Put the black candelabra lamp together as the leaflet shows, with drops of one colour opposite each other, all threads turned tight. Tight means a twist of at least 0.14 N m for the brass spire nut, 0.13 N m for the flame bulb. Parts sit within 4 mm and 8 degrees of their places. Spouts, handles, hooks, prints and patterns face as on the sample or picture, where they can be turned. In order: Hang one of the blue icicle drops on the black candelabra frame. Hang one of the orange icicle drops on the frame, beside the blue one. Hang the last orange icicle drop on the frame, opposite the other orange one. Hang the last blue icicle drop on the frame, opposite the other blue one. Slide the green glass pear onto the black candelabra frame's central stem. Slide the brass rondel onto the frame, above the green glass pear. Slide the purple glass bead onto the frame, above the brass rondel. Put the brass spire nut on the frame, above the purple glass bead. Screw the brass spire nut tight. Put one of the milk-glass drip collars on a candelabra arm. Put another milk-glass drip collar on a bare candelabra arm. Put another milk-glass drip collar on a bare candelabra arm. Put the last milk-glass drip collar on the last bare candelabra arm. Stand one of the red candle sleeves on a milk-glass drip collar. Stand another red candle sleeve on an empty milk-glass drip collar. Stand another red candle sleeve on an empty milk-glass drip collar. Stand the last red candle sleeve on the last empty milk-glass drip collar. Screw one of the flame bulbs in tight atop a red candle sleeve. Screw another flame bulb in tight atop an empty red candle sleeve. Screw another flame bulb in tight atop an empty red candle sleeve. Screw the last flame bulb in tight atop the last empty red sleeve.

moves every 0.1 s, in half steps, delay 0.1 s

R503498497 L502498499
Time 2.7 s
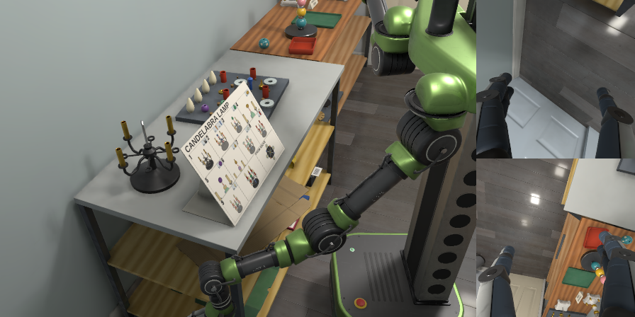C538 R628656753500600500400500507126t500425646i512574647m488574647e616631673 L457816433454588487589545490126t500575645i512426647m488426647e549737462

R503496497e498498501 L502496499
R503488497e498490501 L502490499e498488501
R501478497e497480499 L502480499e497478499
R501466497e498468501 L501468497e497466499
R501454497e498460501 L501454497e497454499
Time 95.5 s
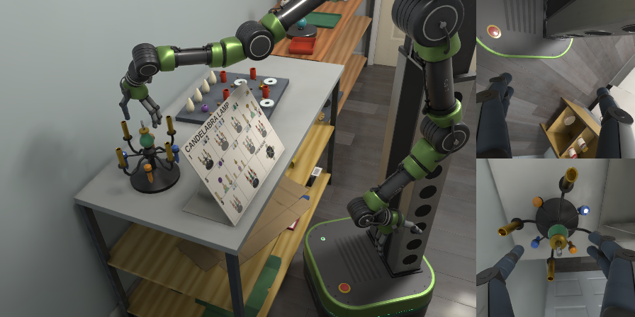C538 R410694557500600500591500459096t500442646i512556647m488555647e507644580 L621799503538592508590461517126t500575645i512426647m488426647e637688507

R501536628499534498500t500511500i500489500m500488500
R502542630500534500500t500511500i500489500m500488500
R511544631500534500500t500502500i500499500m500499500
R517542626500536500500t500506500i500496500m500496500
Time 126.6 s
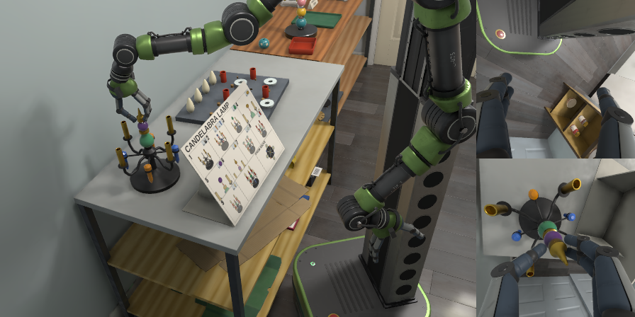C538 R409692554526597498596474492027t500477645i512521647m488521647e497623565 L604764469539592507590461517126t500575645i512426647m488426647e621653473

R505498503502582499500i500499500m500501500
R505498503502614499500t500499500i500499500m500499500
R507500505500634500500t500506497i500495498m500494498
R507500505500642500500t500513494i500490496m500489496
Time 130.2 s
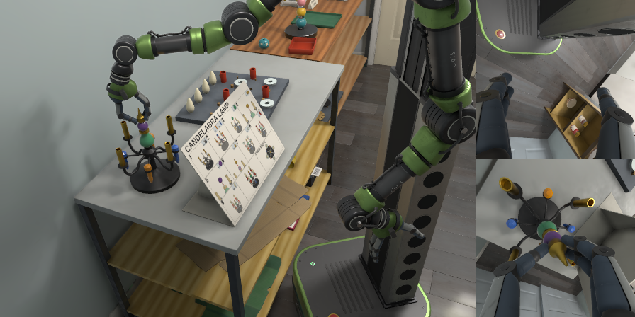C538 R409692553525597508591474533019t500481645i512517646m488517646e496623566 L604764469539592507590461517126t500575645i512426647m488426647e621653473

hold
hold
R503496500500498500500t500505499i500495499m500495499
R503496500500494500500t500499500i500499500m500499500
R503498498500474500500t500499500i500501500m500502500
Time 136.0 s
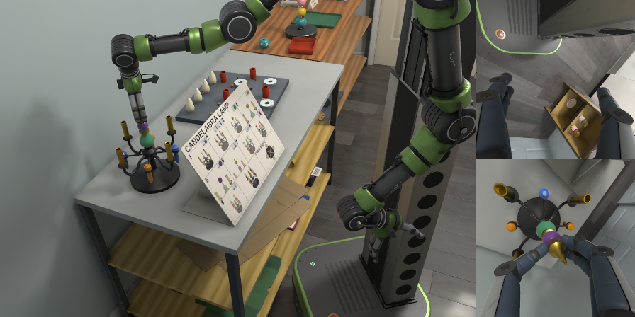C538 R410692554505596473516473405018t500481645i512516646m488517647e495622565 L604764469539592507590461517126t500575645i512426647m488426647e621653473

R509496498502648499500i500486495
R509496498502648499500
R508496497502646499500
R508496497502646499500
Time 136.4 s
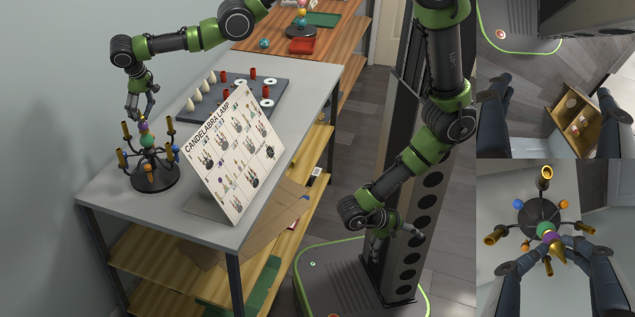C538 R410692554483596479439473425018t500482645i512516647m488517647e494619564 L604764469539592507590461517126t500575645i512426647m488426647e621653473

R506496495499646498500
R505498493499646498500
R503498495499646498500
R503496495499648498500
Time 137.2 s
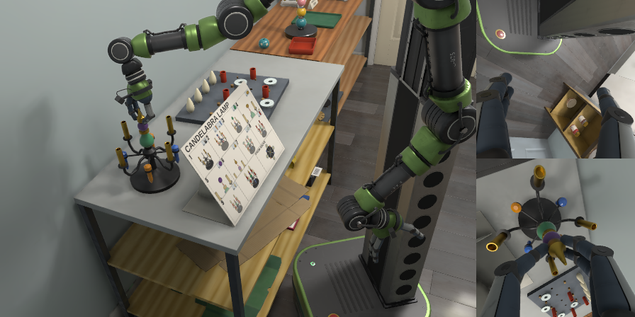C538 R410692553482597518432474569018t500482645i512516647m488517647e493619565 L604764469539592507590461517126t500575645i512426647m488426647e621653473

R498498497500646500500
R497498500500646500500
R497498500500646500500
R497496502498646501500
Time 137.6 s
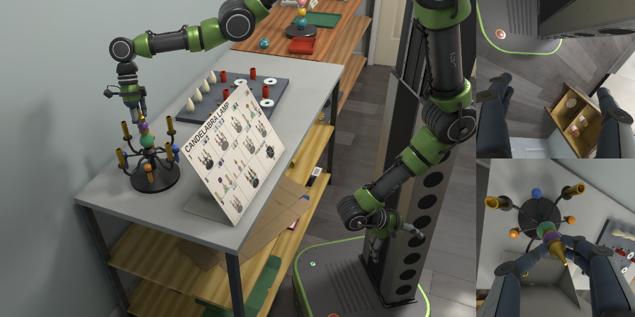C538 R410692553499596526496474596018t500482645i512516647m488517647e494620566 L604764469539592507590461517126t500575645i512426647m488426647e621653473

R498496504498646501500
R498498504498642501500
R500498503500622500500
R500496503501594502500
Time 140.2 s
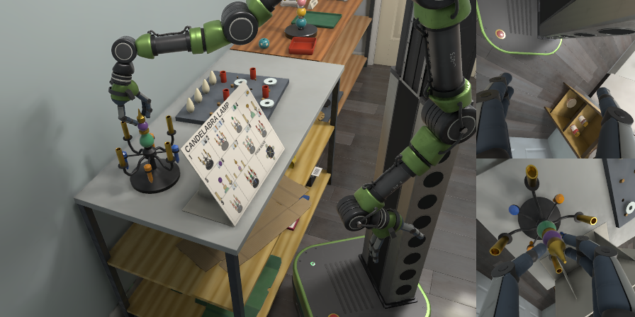C538 R410692553517596520562473574029t500476646i512522647m488522647e496623566 L604764469539592507590461517126t500575645i512426647m488426647e621653473

R508498497498354501500
R509498498498354501500
R509498498497354500500
R508498501499354498500
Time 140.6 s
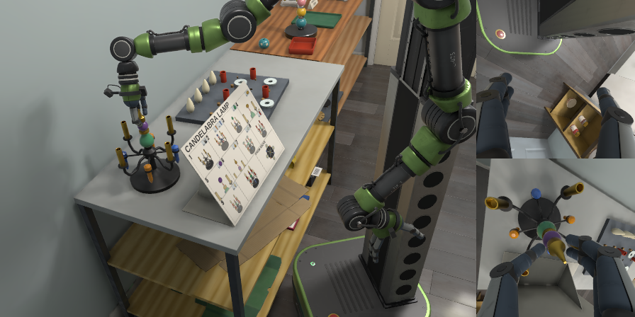C538 R410692553496596526488474596032t500475646i512524646m488524647e495622566 L604764469539592507590461517126t500575645i512426647m488426647e621653473

R507498502499354498500
R508498504500354500500
R508498504500354500500
R508498504500354500500
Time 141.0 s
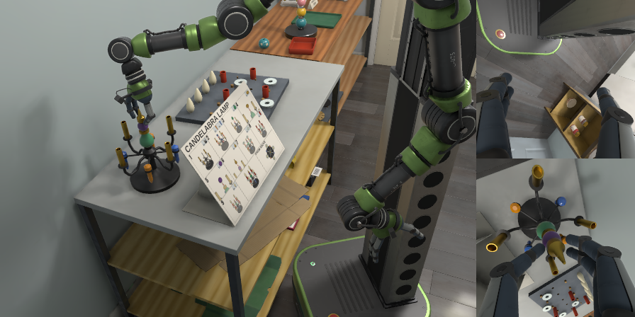C538 R410692553478596515420474555032t500475646i512524646m488524647e493619565 L604764469539592507590461517126t500575645i512426647m488426647e621653473

R507496505499354498500
R505496506499354498500
R502496506500354500500
R502498506502354499500
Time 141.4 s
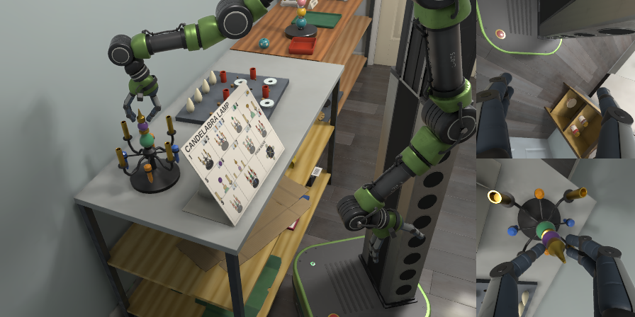C538 R410692554474596493406473477032t500475646i512524646m488524647e493618565 L604764469539592507590461517126t500575645i512426647m488426647e621653473

R501498504502354499500
R501498504502354499500
R498498504501354502500
R497498502501354502500
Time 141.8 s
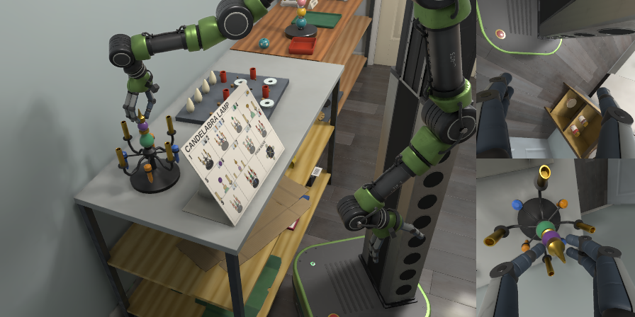C538 R410692554488596476454473415032t500475646i512524646m488524647e493618564 L604764469539592507590461517126t500575645i512426647m488426647e621653473

R497498502501354502500
R497498500501354502500
R499498498501354502500
R498498497501354502500
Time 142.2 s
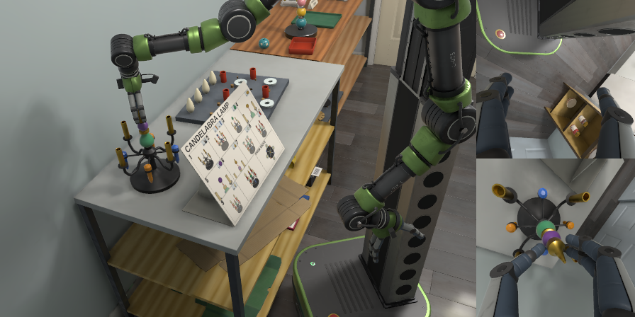C538 R409692554509596474533473409032t500475646i512524646m488524647e495621564 L604764469539592507590461517126t500575645i512426647m488426647e621653473

R498498497501356502500
R498498497500360503500
R499498498500380503500
R499498498500408503500
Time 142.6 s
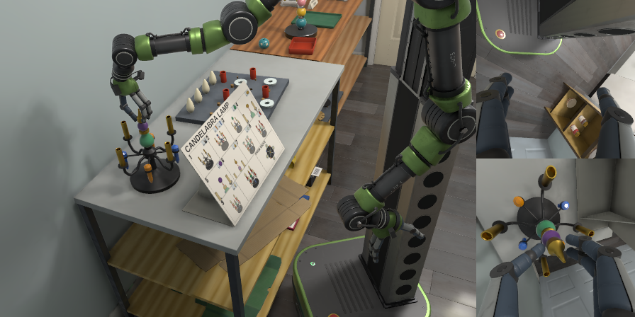C538 R409692554524596487584473454032t500475646i512524646m488524647e496622565 L604764469539592507590461517126t500575645i512426647m488426647e621653473

R500498500500444503500
hold
hold
hold
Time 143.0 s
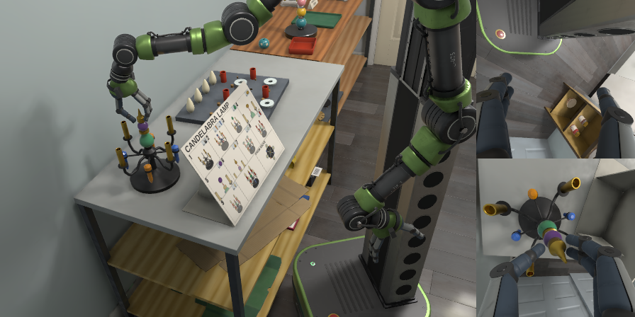C538 R409692554526597498596474492032t500475646i512524646m488524647e497623565 L604764469539592507590461517126t500575645i512426647m488426647e621653473

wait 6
R503500500t500505500i500496500m500494499
R503500500503502500500
R504500502503520500500t500505500i500496500m500494500
R504498502500544500500t500505500i500496500m500495500
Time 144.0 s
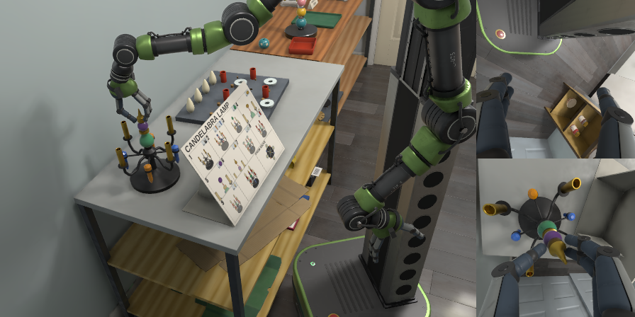C538 R409692554526597498596474492025t500478646i512521646m488520646e497623565 L604764469539592507590461517126t500575645i512426647m488426647e621653473

R505498503500582500500t500505500i500496500m500501500
R507498505500614500500t500500499i500496501
R508500507500636500500t500504499i500499500m500496499
R508500507501644502500t500511496i500494498m500491498
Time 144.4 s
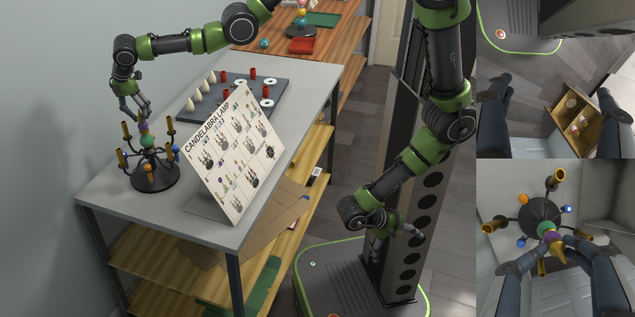C538 R409692554523596488586474457022t500480646i512518647m488519647e497623565 L604764469539592507590461517126t500575645i512426647m488426647e621653473

R508500504503646500500t500518493i500490496m500486496
R510498503503646500500t500519492i500489495m500486495
R510498500502646499500i500488495
R510498500500646500500t500517493
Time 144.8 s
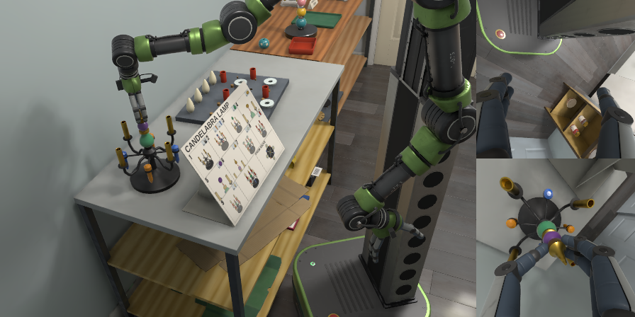C538 R410692554507597475526474407018t500482645i512517646m488517646e495622564 L604764469539592507590461517126t500575645i512426647m488426647e621653473

R509498498500648500500i500489496
R509498498500648500500
R509496495502646499500
R506498495500646500500
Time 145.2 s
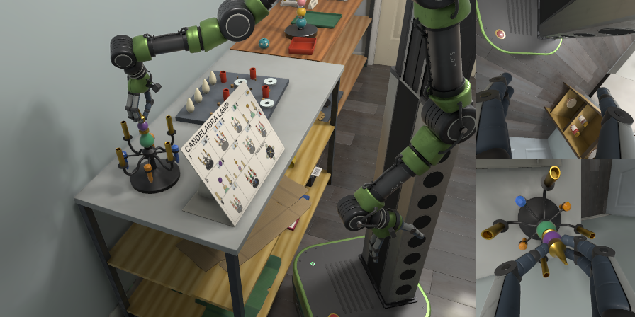C538 R410692554488596477457474414018t500482645i512517646m488517646e494619564 L604764469539592507590461517126t500575645i512426647m488426647e621653473

R505498493499646498500
R505496493499646498500
R502496493499646498500
R502498493500648500500
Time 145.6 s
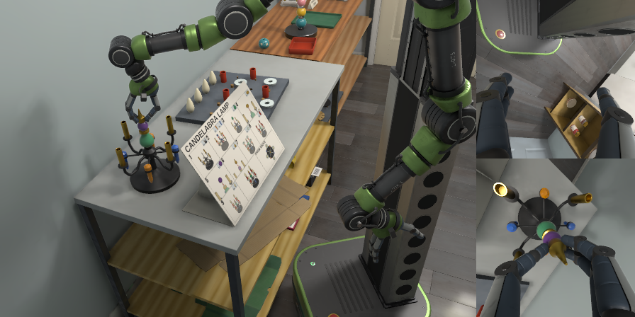C538 R411692554474596494407474475018t500482645i512517646m488517646e493618564 L604764469539592507590461517126t500575645i512426647m488426647e621653473

R501498494500648500500
R499498496498648501500
R498498497498648501500
R498498497498648501500
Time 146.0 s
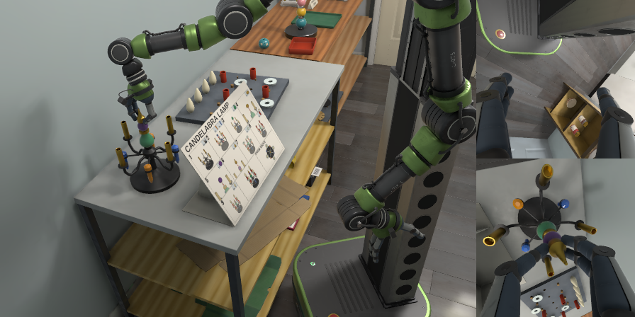C538 R410692553478596515419474553018t500482645i512517646m488517646e493618565 L604764469539592507590461517126t500575645i512426647m488426647e621653473

R496498498498646501500
R497498500498646501500
R496498501498646501500
R497498502498648501500
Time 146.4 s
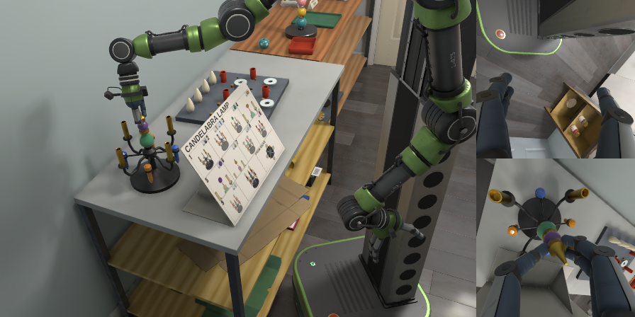C538 R410692553499596527496473596018t500482645i512517646m488517646e495621566 L604764469539592507590461517126t500575645i512426647m488426647e621653473

R498498504500648500500
R498498504501642502500
R500498503501620502500
R500498503500592503500
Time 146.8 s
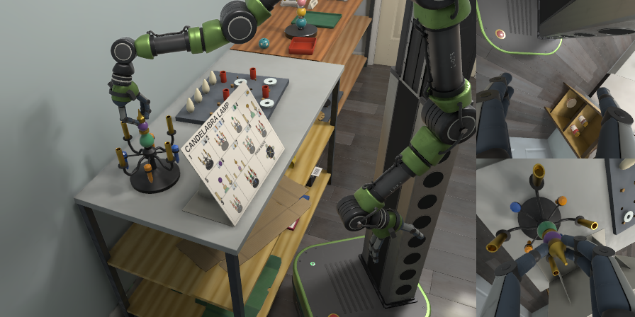C538 R409692553518596520562473574018t500482645i512517646m488517646e496622566 L604764469539592507590461517126t500575645i512426647m488426647e621653473

R501496502500556503500
hold
hold
hold
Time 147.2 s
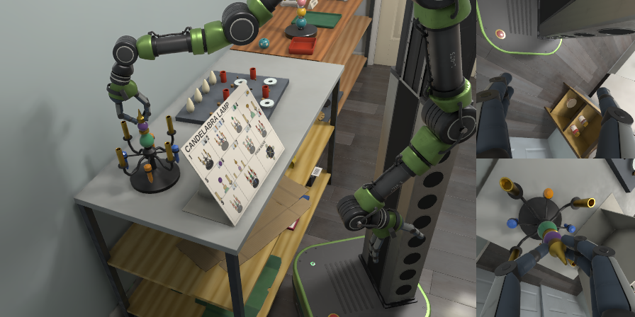C538 R409692553524597509591475534018t500482645i512517646m488517646e497624566 L604764469539592507590461517126t500575645i512426647m488426647e621653473

hold
hold
Rt500516494i500488495m500486494
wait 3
Rt500508498i500494498m500493498
R503496498502494499500t500499500i500499500m500499500
R503496498502474499500t500499500i500501500m500501500
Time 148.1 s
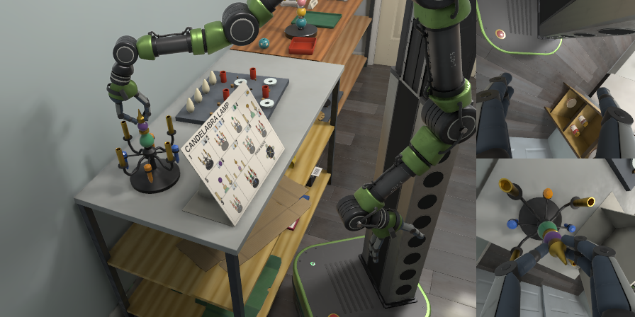C538 R409692553524597509591475533019t500482645i512517646m488517646e497624565 L604764469539592507590461517126t500575645i512426647m488426647e621653473

R505496496500448500500t500498500i500503500m500503500
R505496496500414500500t500497500i500504500m500504500
R508498497500384500500
R508498497499366498500t500497500
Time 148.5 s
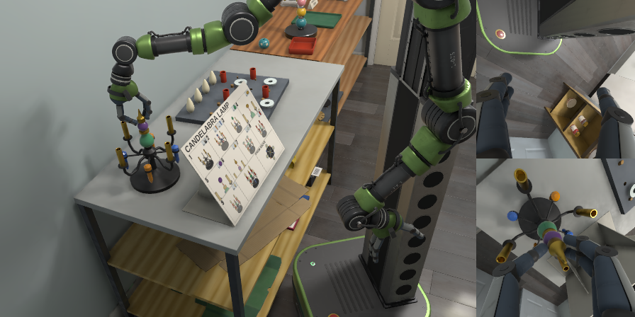C538 R409692553521597515580474554024t500479645i512520647m488520647e497623565 L604764469539592507590461517126t500575645i512426647m488426647e621653473

R508498497499358498500i500502500m500502500
R508496497497354500500
R509498498497354500500t500499500
R510498500497354500500
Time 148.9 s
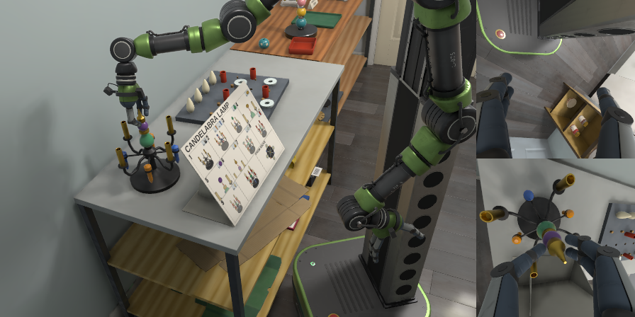C538 R410692553502596527508473596030t500476645i512523647m488523647e495621566 L604764469539592507590461517126t500575645i512426647m488426647e621653473

R508498501500354500500
R508498501500354500500
R507498502499354498500
R508498504499354498500
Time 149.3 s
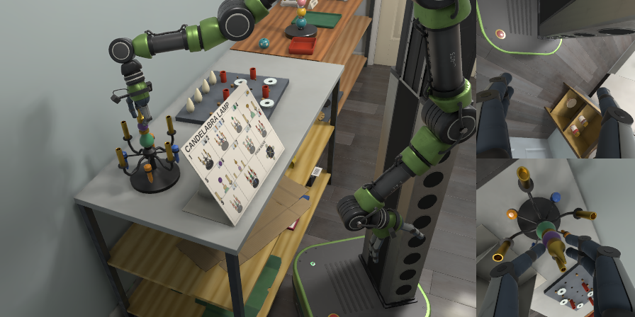C538 R410692553483596521441473576031t500476645i512523647m488523647e494620565 L604764469539592507590461517126t500575645i512426647m488426647e621653473

R507498505500354497500
R507498505500354497500
R504496505500354497500
R502496506499354498500
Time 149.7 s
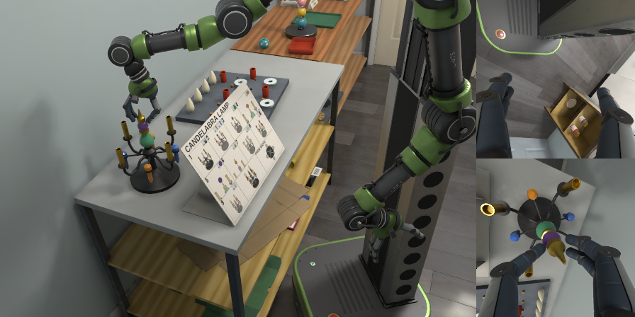C538 R410692554474596502404473507031t500476645i512523647m488523647e493618565 L604764469539592507590461517126t500575645i512426647m488426647e621653473

R502498506500354500500
R502498506502354499500
R501498504502354499500
R498498504502354499500
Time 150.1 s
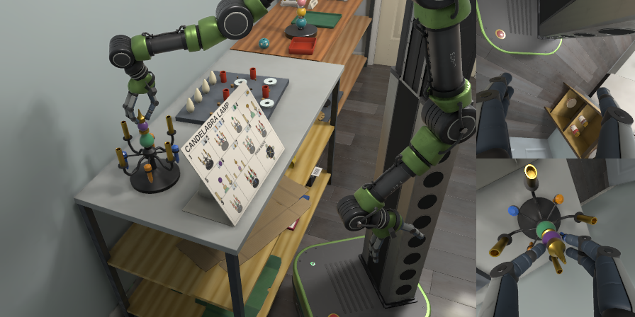C538 R410692554481596482430473434031t500476645i512523647m488523647e493618564 L604764469539592507590461517126t500575645i512426647m488426647e621653473

R498498501502354499500
R498498501501354502500
R497498500501354502500
R497500500501354502500
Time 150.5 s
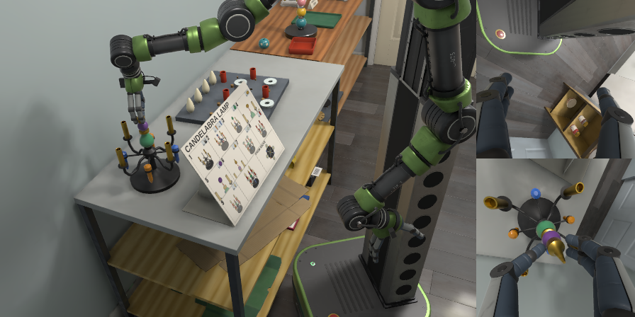C538 R410692554504596474513473404031t500476645i512523647m488523647e494620564 L604764469539592507590461517126t500575645i512426647m488426647e621653473

R496498498501354502500
R498498497501354502500
R498498497501360502500
R499498498501380502500
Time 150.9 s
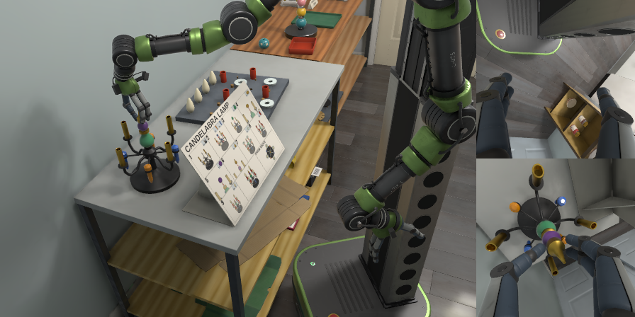C538 R409692554520596483574474438031t500476645i512523647m488523647e496622564 L604764469539592507590461517126t500575645i512426647m488426647e621653473

R499498498500408503500
R502498499498444501500
hold
R503498500
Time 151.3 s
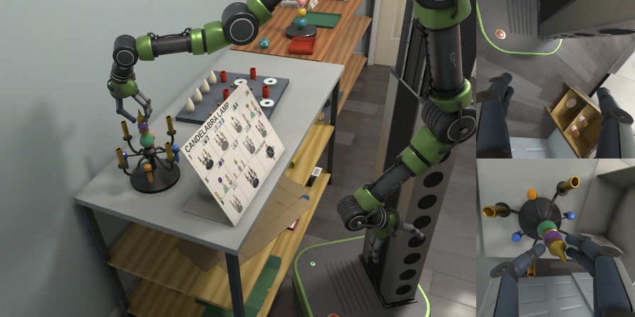C538 R409692554526597498596474491031t500476645i512523647m488523647e497623565 L604764469539592507590461517126t500575645i512426647m488426647e621653473

hold
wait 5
R504500502
hold
hold
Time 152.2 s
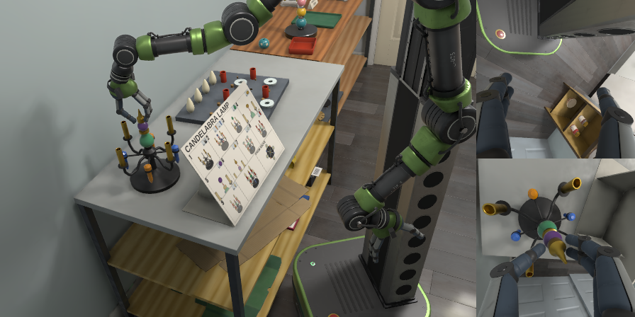C538 R409692554526597498596474493031t500476645i512523647m488523647e497623565 L604764469539592507590461517126t500575645i512426647m488426647e621653473

R503498500
hold
Rt500504500i500496500m500495500
R502496499t500505500i500495500
R500496500501504502500i500495500m500495500
R500496500501520502500t500505500i500495500m500495500
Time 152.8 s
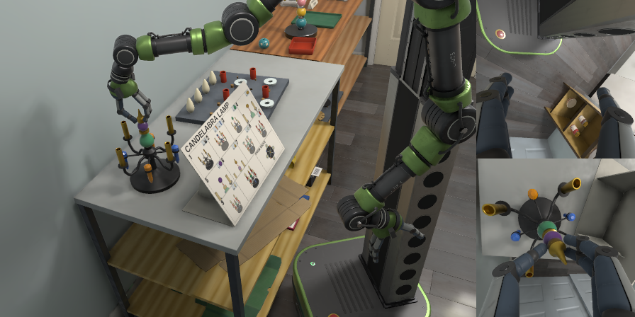C538 R409692554526597498596474493024t500479645i512520647m488519647e497623565 L604764469539592507590461517126t500575645i512426647m488426647e621653473

R501498502501546502500t500505500i500498500m500499500
R504498505500582500500t500502499i500497499m500497499
R507498505500614500500t500508497i500492497m500492497
R507498505500634500500t500515493i500487495m500487495
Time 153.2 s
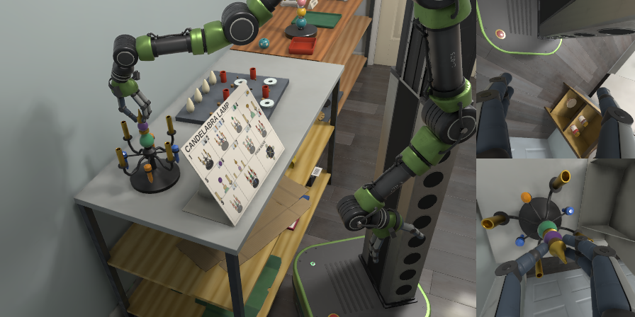C538 R409692554524597490590474464021t500480646i512519647m488519647e497623565 L604764469539592507590461517126t500575645i512426647m488426647e621653473

R507498505501644502500t500517493i500487495m500486495
R508498504501646502500t500517493
R510496503501646502500
R508496501500646500500
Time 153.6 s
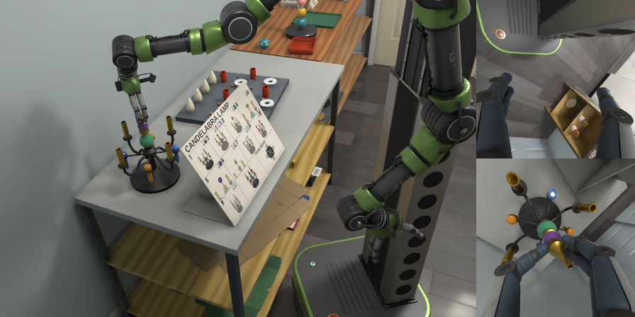C538 R409692554509597476536474410018t500482645i512517646m488517646e496622564 L604764469539592507590461517126t500575645i512426647m488426647e621653473

R509498498500648500500
R509498498500648500500
R508496497500648500500
R506496495500646500500
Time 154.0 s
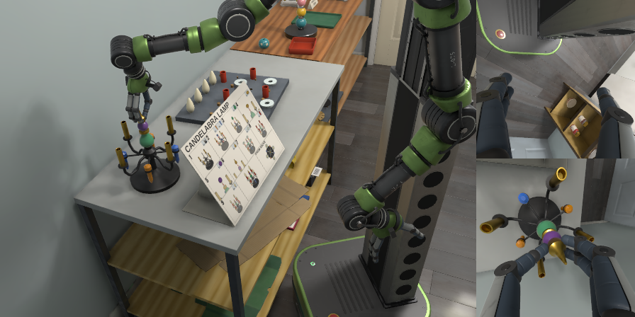C538 R410692554487597477456474414018t500482645i512517646m488517646e494620564 L604764469539592507590461517126t500575645i512426647m488426647e621653473

R506496495499646498500
R505496493499646498500
R504496492497646500500
R501496492498648501500
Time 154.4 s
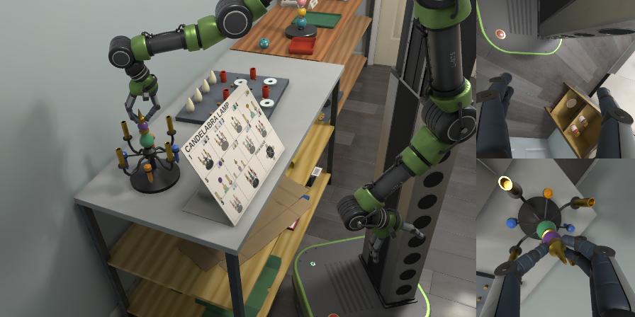C538 R410692554475597494407474475018t500482645i512517646m488517646e493617564 L604764469539592507590461517126t500575645i512426647m488426647e621653473

R501496492498648501500
R499496493498648501500
R497498492498648501500
R496498495498648501500
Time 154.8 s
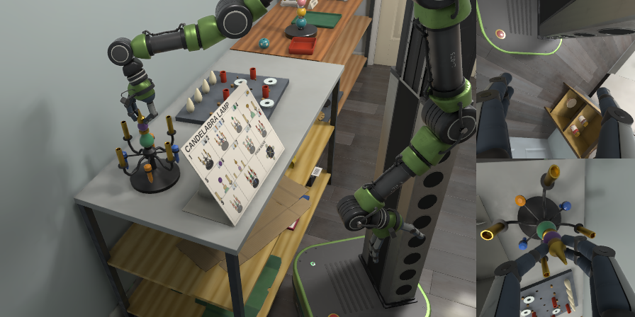C538 R410692553478596516419473553018t500482645i512517646m488517646e493618565 L604764469539592507590461517126t500575645i512426647m488426647e621653473

R495496497498648501500
R495496497498648504500
R494498499498646504500
R494498499500646503500
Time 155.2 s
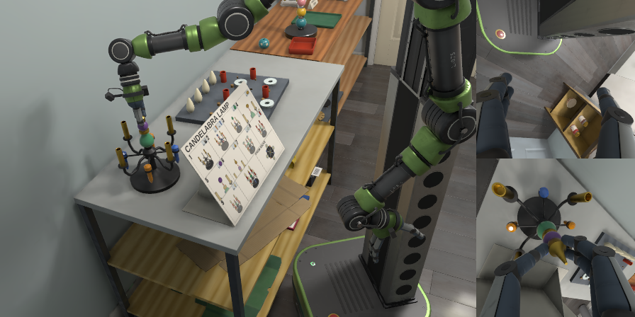C538 R410692553497596527486473595018t500482645i512517646m488517646e494619565 L604764469539592507590461517126t500575645i512426647m488426647e621653473

R494496502500646503500
R495498504500646503500
R495498504500640503500
R497496502500608503500
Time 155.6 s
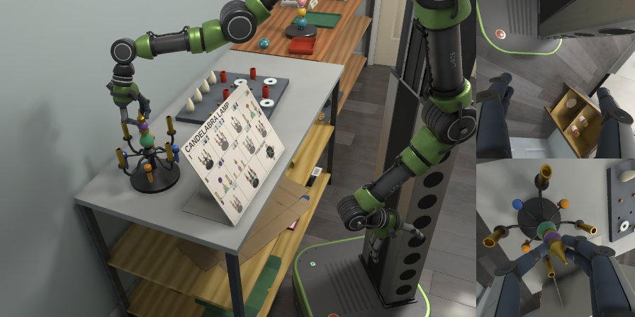C538 R409693553517596521562473574018t500482645i512517646m488517646e495622565 L604764469539592507590461517126t500575645i512426647m488426647e621653473

R498496501500568503500
R500496500500540503500
R501496502500526500500t500514495i500489497m500488496
R501496502500522500500t500516494i500488496m500486495
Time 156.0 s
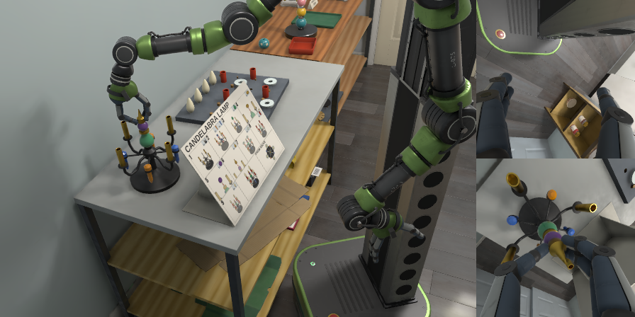C538 R409693553523597512586474544018t500482645i512517646m488517647e497623565 L604764469539592507590461517126t500575645i512426647m488426647e621653473

R501496502500520500500
R501496502500514500500t500514495i500489496m500488496
Rt500515494i500487495m500486495
hold
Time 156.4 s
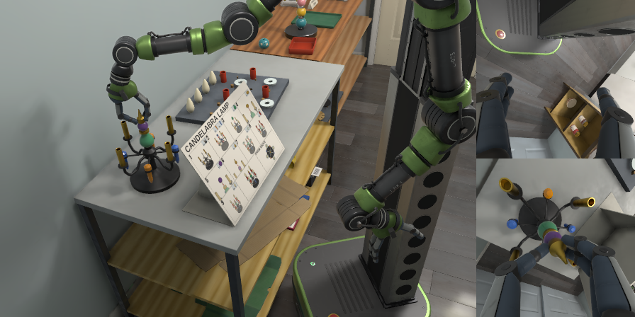C538 R409693553524597509591474533018t500482645i512517646m488517647e497623565 L604764469539592507590461517126t500575645i512426647m488426647e621653473

hold
Rt500512496i500490497m500489496
R502496499500494500500t500504499i500497499m500496499
R502496499500474500500t500499500i500501500m500501500
R503498498500448500500t500498500i500502500m500502500
R505498496500412500500t500497500i500503500m500503500
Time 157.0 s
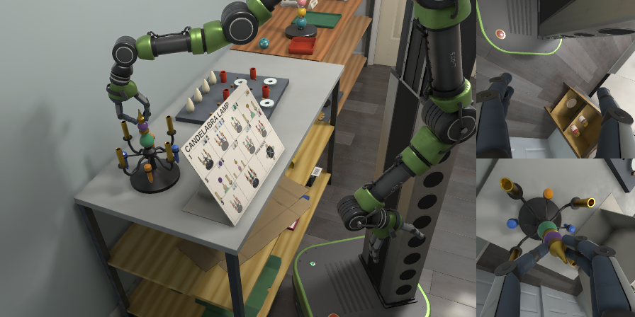C538 R409692553524597510589474536020t500481645i512519647m488518647e496623565 L604764469539592507590461517126t500575645i512426647m488426647e621653473

R508498497500384500500t500496500i500503500m500504500
R509498495500366500500
R509500495500358500500i500502500m500503500
R508498497499354498500
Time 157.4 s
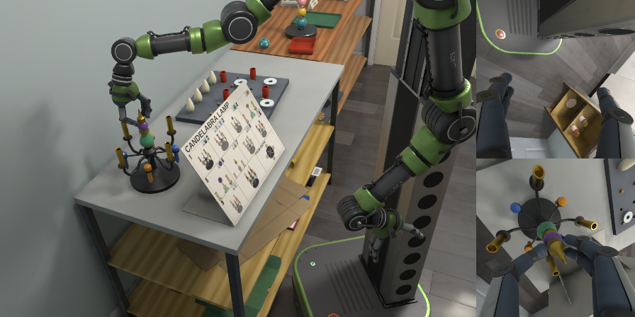C538 R409692553515596522555473579028t500477645i512522647m488522647e496622565 L604764469539592507590461517126t500575645i512426647m488426647e621653473

R509498498499354498500t500499500
R508498501499354498500
R508498501499354498500
R508498501499354498500
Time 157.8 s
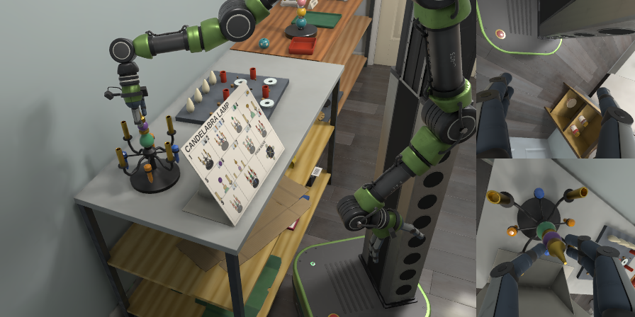C538 R410692553496596527488473595030t500476645i512523647m488524647e494620565 L604764469539592507590461517126t500575645i512426647m488426647e621653473

R510498503499354498500
R508498504499354498500
R507498505500354497500
R505498506500354497500
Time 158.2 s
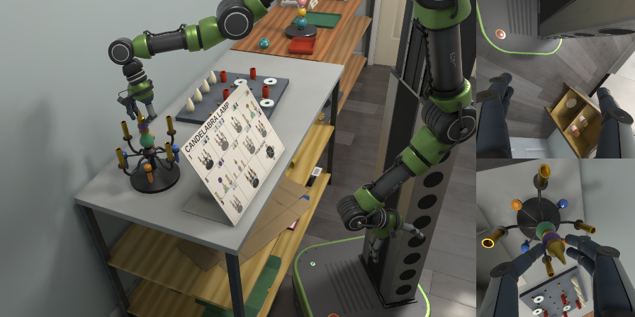C538 R410692553478596516421473554031t500476645i512523647m488524647e493619565 L604764469539592507590461517126t500575645i512426647m488426647e621653473

R505498506500354497500
R504496505500354497500
R504498505502354499500
R501498504502354499500
